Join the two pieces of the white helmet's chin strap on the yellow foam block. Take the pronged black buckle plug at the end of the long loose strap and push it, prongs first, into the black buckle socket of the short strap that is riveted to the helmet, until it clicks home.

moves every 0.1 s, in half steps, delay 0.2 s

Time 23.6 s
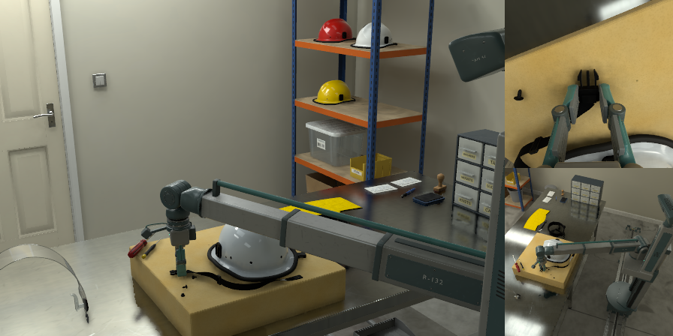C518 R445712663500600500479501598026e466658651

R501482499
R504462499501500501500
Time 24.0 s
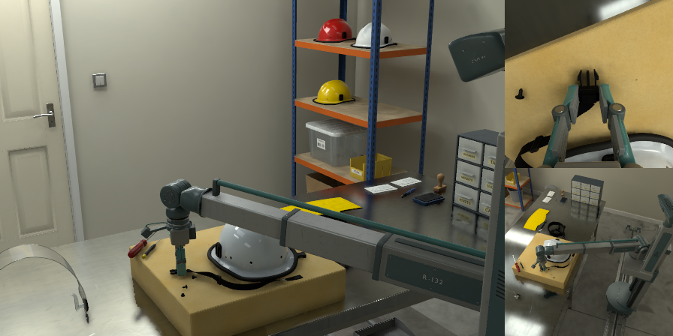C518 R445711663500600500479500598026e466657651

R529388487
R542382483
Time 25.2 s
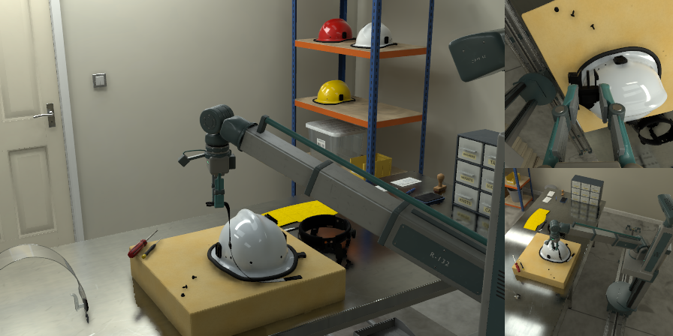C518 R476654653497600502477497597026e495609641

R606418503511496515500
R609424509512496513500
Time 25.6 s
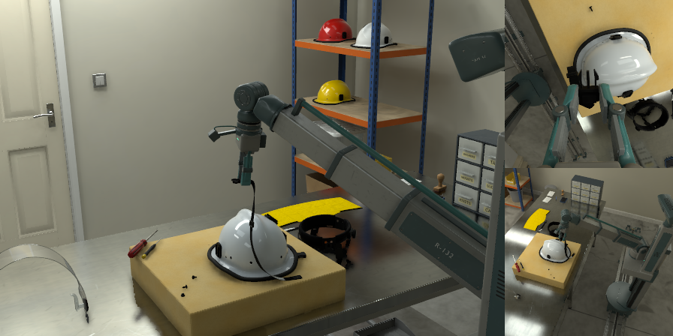C518 R495639653488599508475489596026e517596636

R619446529511496506500
R622456535513496505500
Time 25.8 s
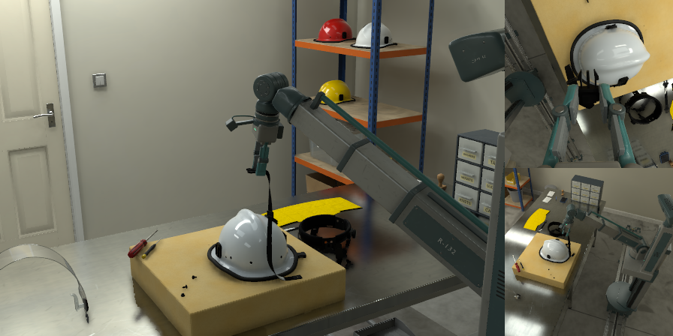C518 R505632655484598512475484595026e528591635

R623466542511496503500
R624476547511496501500
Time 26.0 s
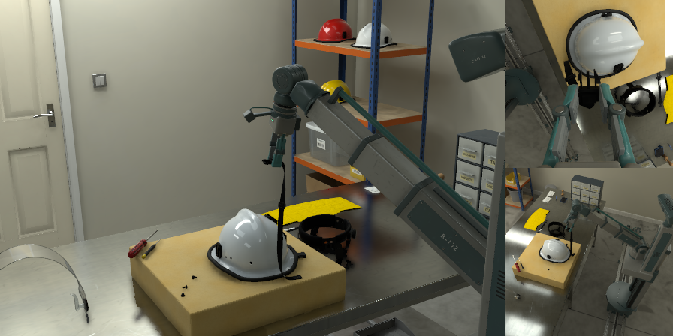C518 R516627657482597515474480594026e539587635

R624484552510496499500
R623492555511498498500
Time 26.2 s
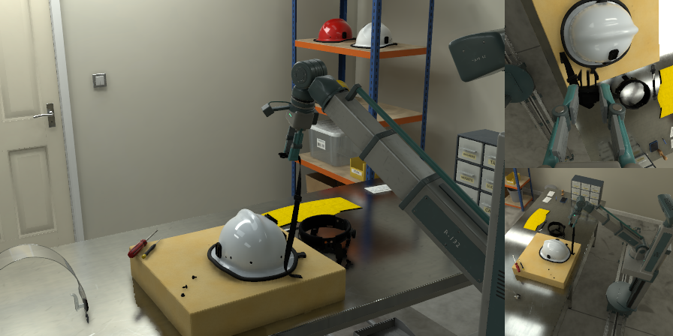C518 R525625660481597518473477594026e550585636

R622498559510498496500
R622504559507498493500
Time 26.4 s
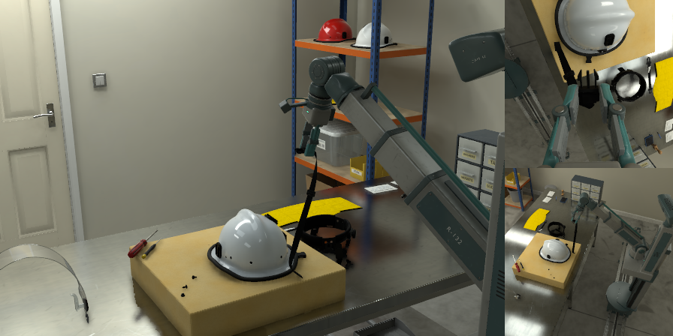C518 R539623666480596521472474592026e561584639

R620510561506498492500
R619514562505498490500
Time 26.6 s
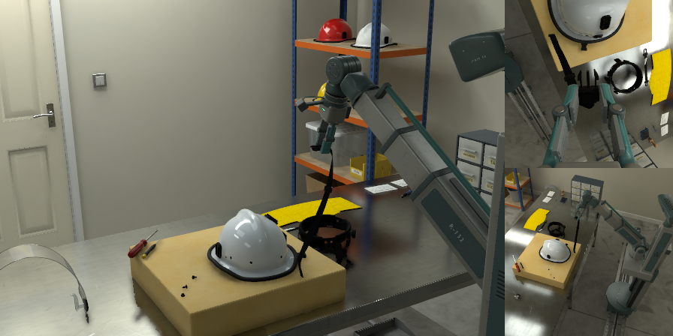C518 R550623671481595524471471591026e570584641

R619518562505498490500
R619522562503498489500
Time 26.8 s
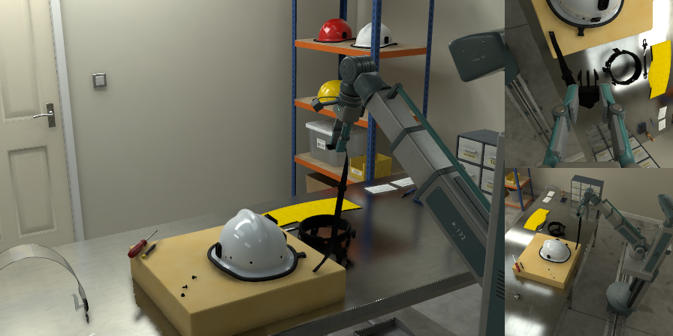C518 R561624677483595525469471590026e579585645

R619528562502498490500
R619530562499498490500
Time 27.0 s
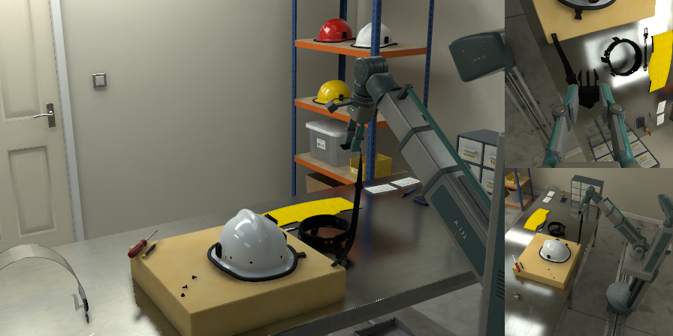C518 R572626683485595526468470590026e587586649

R618532561496498490500
R616534562495498488500
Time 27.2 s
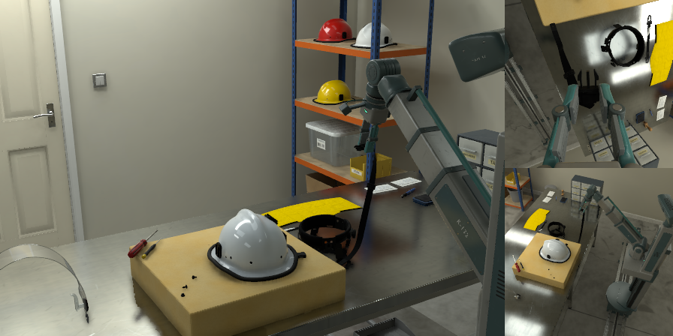C518 R582628688488596526466471590026e595588654

R615538560493498490500
R612540560493498490500
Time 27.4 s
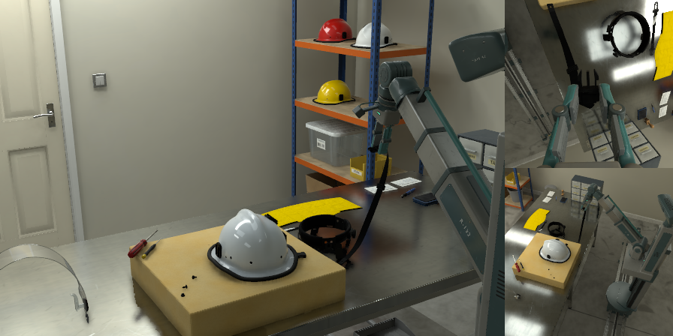C518 R593631694491596525465473590026e603590659

R608540556493500493500
R598540551493500493500
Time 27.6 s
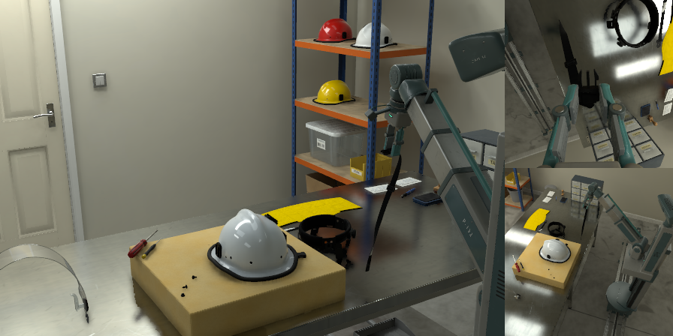C518 R604635699493597523463476590026e611593665

R586536546493502495500
R573532539493500495500
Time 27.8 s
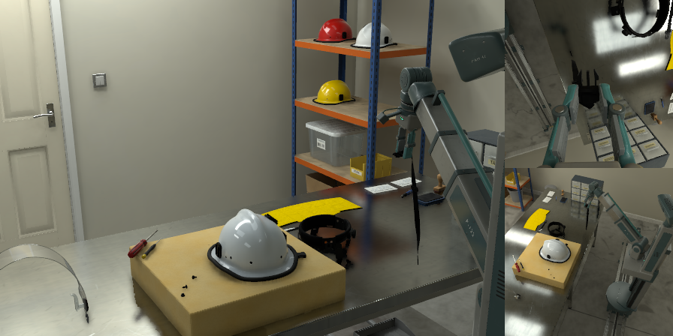C518 R613638704495598521463479590026e618596671

R559526532494500497500
R548522526496500496500
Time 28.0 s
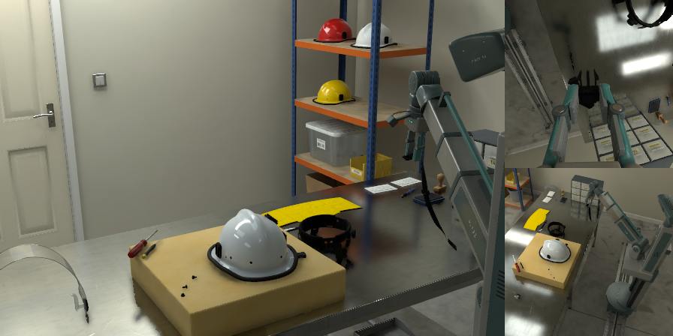C518 R621642709497598518463482591026e624598676

R537518520
R526512514497500497500
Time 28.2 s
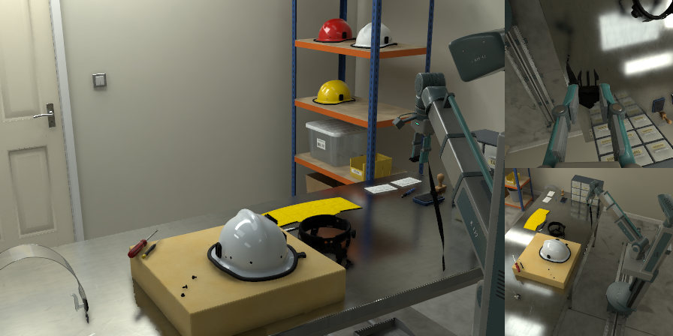C518 R626644711497599516462484591026e629600680

hold
hold
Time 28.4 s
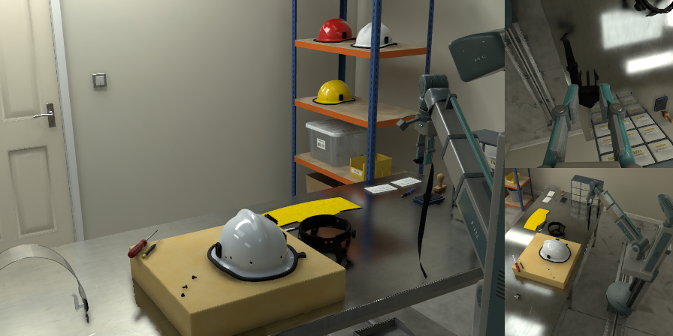C518 R630646713499599516462485591026e632601682

hold
hold
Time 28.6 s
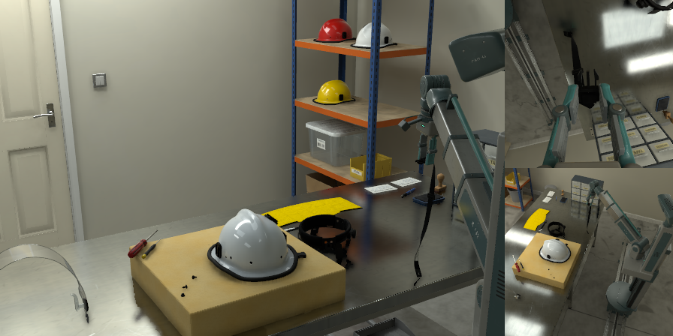C518 R631646714499599515462486591026e633602683

hold
R486500494501500501500
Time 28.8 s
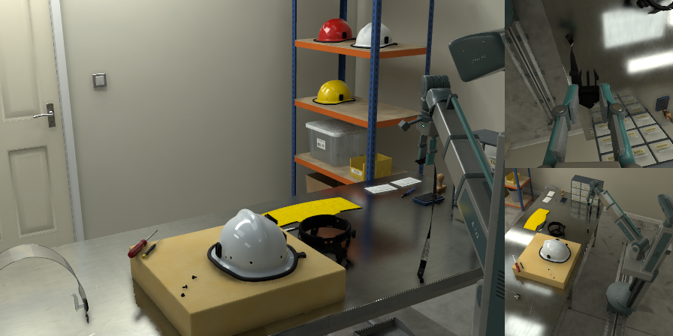C518 R631646714499599515462486591026e633602683

R468500486
R440500473501500501500
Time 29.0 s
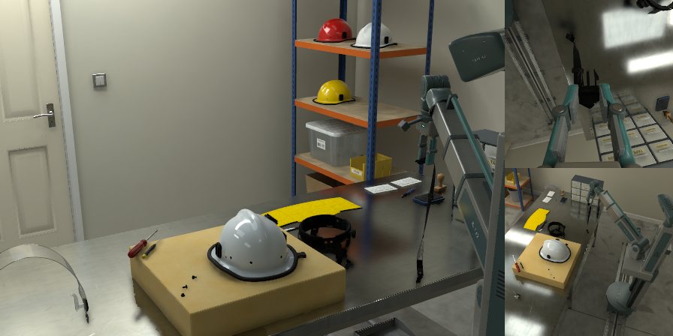C518 R631646714499599515462486591026e633602683

R421502464500500503500
R404502457501500504500
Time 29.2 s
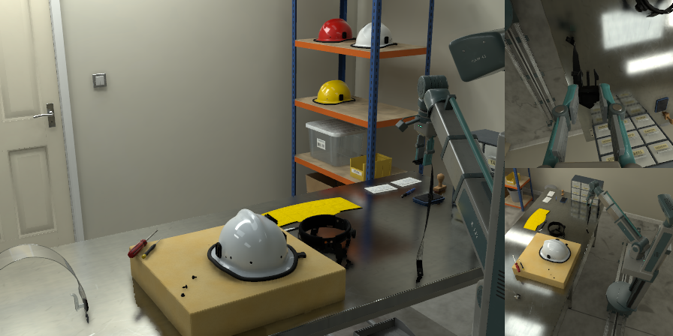C518 R629646713499599515462485591026e631602682

R397504453501500504500
R395506453501500504500
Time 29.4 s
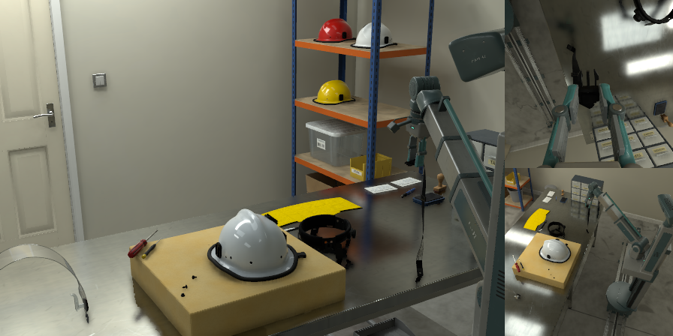C518 R620646709498599516462485591026e626602679

R395512453498502504500
R397524456496504504500
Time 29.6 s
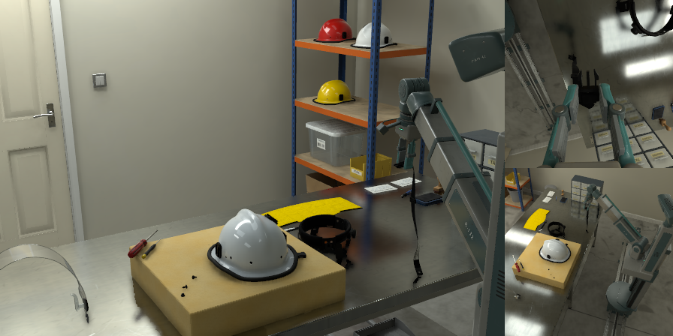C518 R610647704497599516462484591026e618603675

R400538459491506502500
R410558466489508502500
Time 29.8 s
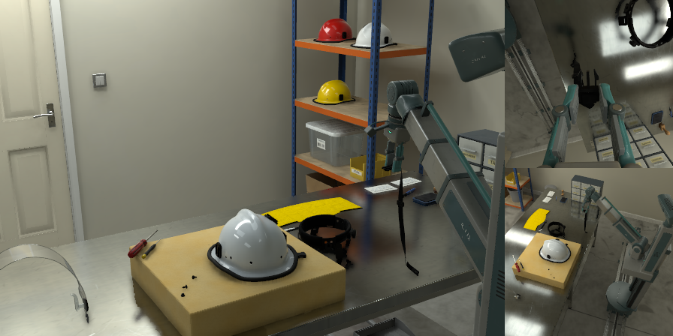C518 R601648700496599516463484592026e611604671

R422576477486508499500
R436592486485510498500
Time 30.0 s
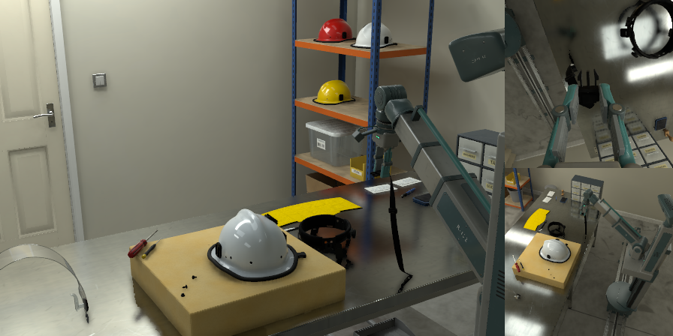C518 R592652697496599513465486593026e603606669

R445600493486510497500
R452604498486510497500
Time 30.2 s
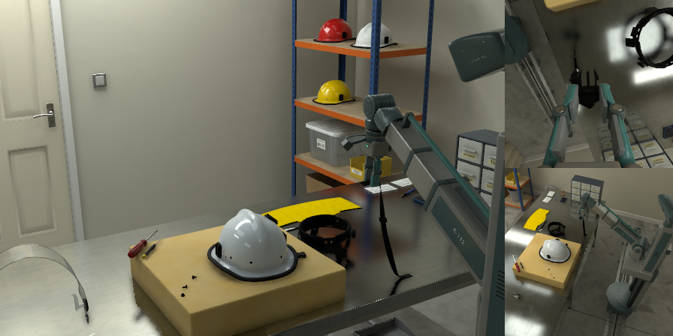C518 R585659695497600509468490594026e597612668

R456606499489510497500
R456606499493510498500
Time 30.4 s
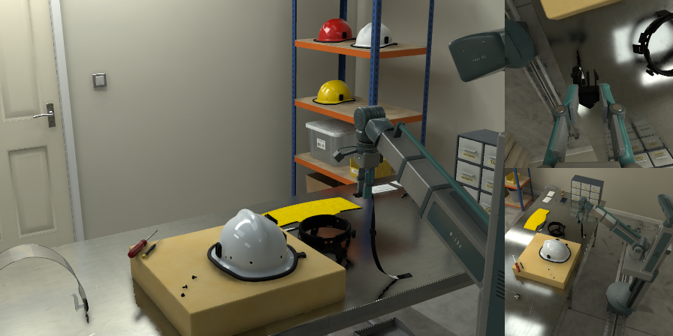C518 R580668694498600505471495596026e591619670

R455606498496510498500
R449602498500508500500
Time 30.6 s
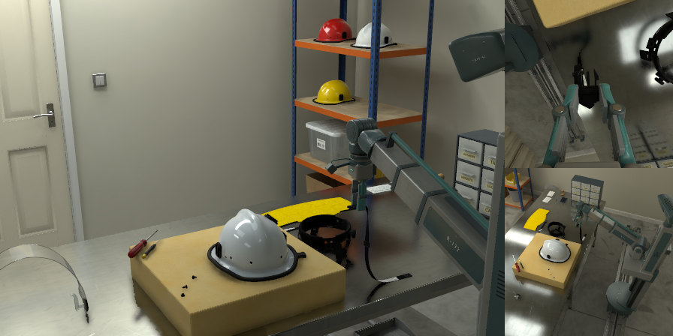C518 R576678694499600501474499597026e587627672

R443598497500508500500
R441588497
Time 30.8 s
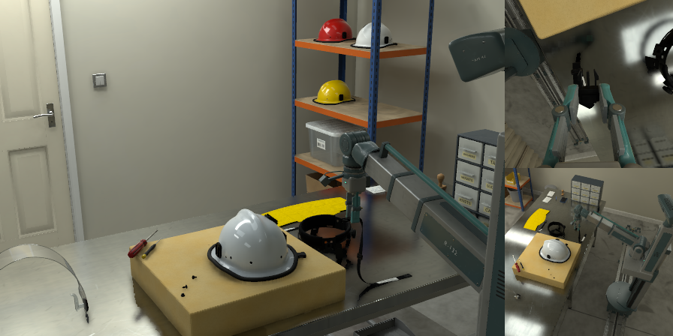C518 R572688694500600500477500597026e583636672

R436576496501504499500
R438560494
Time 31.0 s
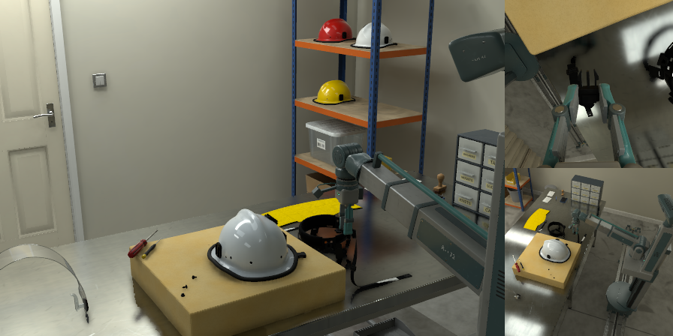C518 R567697694500600500479500598026e579643672

R441546494501500499500
R448532496500500497500
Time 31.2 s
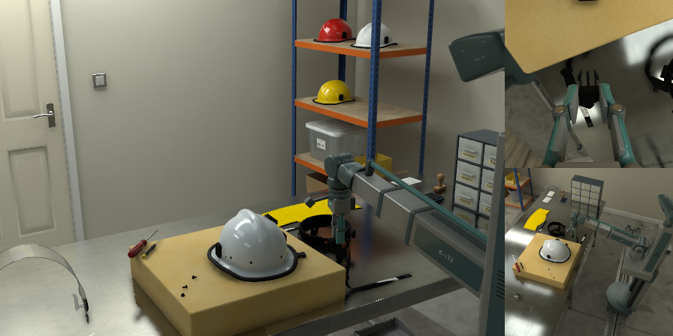C518 R561704693500600500480500598026e574650672

R453524496
R465514497500500497500
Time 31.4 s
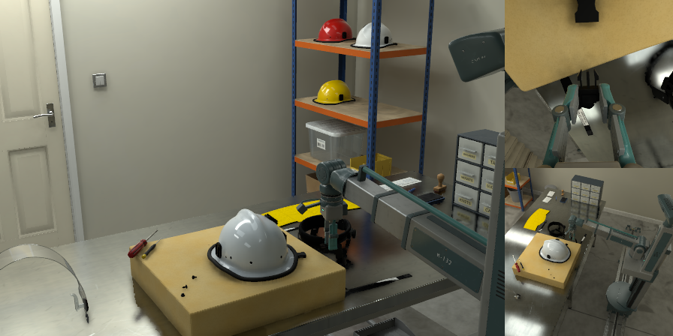C518 R555707693501600501480500598026e569654672

R475508496
R487504498
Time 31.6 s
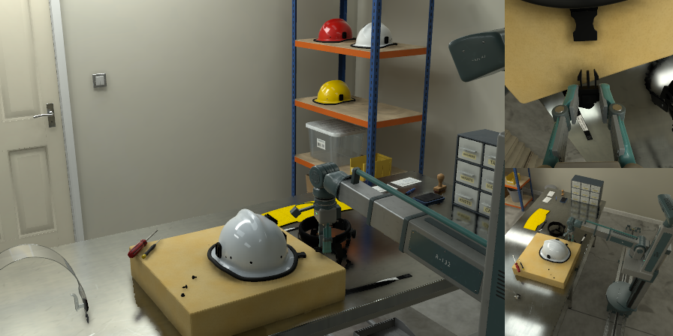C518 R551710692502600500480500598026e565656672

hold
hold
